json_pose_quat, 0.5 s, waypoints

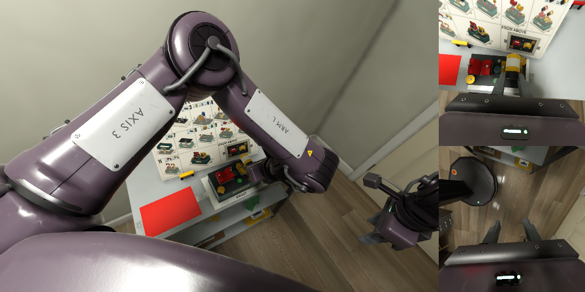R 343 -303 191, 0 0 -100, 90 -44 0, 50. L 467 11 138, 41 39 -82, 69 -73 0, 26. Base. Head 17 53. Camera 126 17 691, 57 18 -80, 30 -95 0
{"right": {"position": [0.343, -0.303, 0.191], "rotation": [0.002, -0.849, -0.528, 0.000], "gripper": 0.050}, "left": {"position": [0.467, 0.011, 0.138], "rotation": [0.111, -0.887, -0.352, -0.277], "gripper": 0.026}, "base": [0.000, 0.000, 0.000], "head": [0.303, 0.929]}

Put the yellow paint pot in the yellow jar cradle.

{"right": {"rotation": [0.001, -0.849, -0.529, 0.000]}, "left": {"position": [0.468, 0.013, 0.130], "rotation": [0.110, -0.887, -0.351, -0.280], "gripper": 0.022}}
